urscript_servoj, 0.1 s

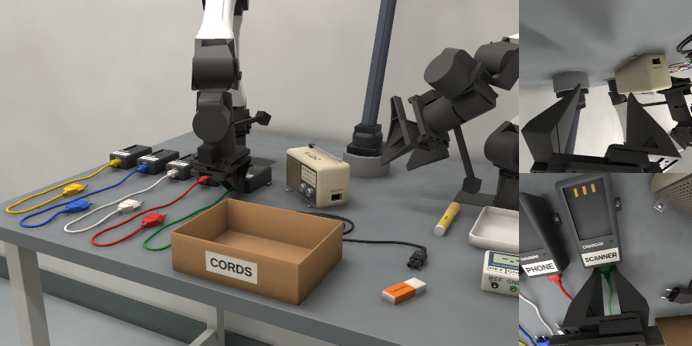R joints 27 9 120 55 88 27, 251 -173 796, -10 -1 -100, 0 100 -1, 19. L joints 43 -51 157 37 46 -66, 133 106 852, -17 -80 -57, 86 -40 32, 75. Camera 1121 368 1169, -83 -46 -32, -49 87 -1
servoj([0.4691, 0.1620, 2.1031, 0.9671, 1.5310, 0.4689]) # right
rq_move(191) # right
servoj([0.7581, -0.8950, 2.7406, 0.6496, 0.7982, -1.1438]) # left
rq_move(0) # left

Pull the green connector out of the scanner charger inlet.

servoj([0.4568, 0.1666, 2.0768, 0.9317, 1.5577, 0.4627]) # right
rq_move(225) # right
